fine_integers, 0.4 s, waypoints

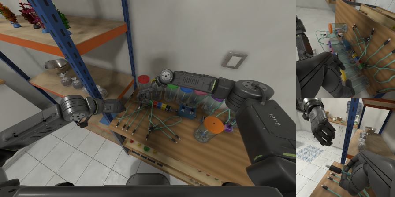R 475 35 237, -46 22 -86, 41 91 2, 0, tips 15 31 90, 16 45 92, 6 38 53, -9 35 47, -18 35 43. L 440 158 261, 74 3 -67, 9 99 15, 16, tips 14 -20 91, 14 -59 91, 5 -37 62, -9 -33 56, -18 -33 50. Base. Head 0 49. Camera 132 1 672, 66 0 -75, 0 -100 0
47530,3468,23678,-5420,-25635,-1710,0,1507,3091,9040,1579,4461,9183,565,3779,5280,-864,3539,4716,-1818,3528,4251,43955,15759,26104,1774,23033,1229,1566,1372,-1958,9084,1410,-5912,9148,517,-3655,6246,-851,-3340,5594,-1808,-3326,5001,0,0,0,-12,8490

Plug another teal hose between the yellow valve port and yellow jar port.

49538,2887,35182,-6189,-24539,-2584,1,1917,5825,6730,2281,1805,6572,566,3782,5273,-900,3575,4725,-1788,3530,4238,44644,13598,25933,2108,23356,1063,1557,1365,-1978,9083,1407,-5907,9152,564,-3694,6220,-852,-3340,5601,-1766,-3260,4970,-7,-20,-1,12,8482
